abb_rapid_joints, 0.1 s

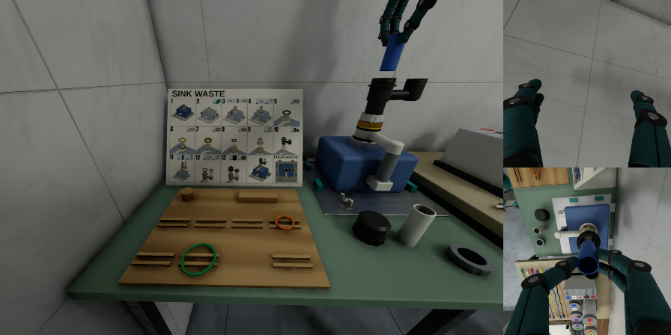R joints 82 93 -42 72 93 -113 31, 454 -548 365, -2 -2 -100, 88 -48 0, 23, tips 0 -21 145, 12 19 146, -12 20 146. L joints 163 -18 43 60 98 103 -166, 357 34 901, 91 40 -10, 0 -22 -97, 126, tips 0 75 145, 12 -74 147, -12 -74 147. Torso joints 450. Base. Head -27 29. Camera 187 -42 285, 78 -40 -48, -46 -89 0
T_ROB_R: MoveAbsJ [82.0,92.5,-42.0,72.2,92.7,-112.8,31.4], vmax, fine, tool0;
T_ROB_R: g_MoveTo 23.4;
T_ROB_R: Set_thumb [0.0,-20.7,145.1];
T_ROB_R: Set_index [11.5,19.3,146.3];
T_ROB_R: Set_middle [-11.5,20.2,146.3];
T_ROB_L: MoveAbsJ [163.2,-17.7,43.0,59.6,98.0,103.4,-166.4], vmax, fine, tool0;
T_ROB_L: g_MoveTo 126.1;
T_ROB_L: Set_thumb [0.0,75.1,145.4];
T_ROB_L: Set_index [11.5,-74.1,146.5];
T_ROB_L: Set_middle [-11.5,-74.1,146.5];
Set_torso [450.0];
Set_base [0.0,0.0,0.0];
Set_head [-27.2,28.5];

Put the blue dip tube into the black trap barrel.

T_ROB_R: MoveAbsJ [81.8,92.4,-42.1,72.5,92.4,-112.8,31.6], vmax, fine, tool0;
T_ROB_R: g_MoveTo 8.4;
T_ROB_R: Set_thumb [0.0,-8.8,141.0];
T_ROB_R: Set_index [11.5,9.6,142.9];
T_ROB_R: Set_middle [-11.5,10.5,143.4];
Set_base [-0.2,-0.1,0.0];
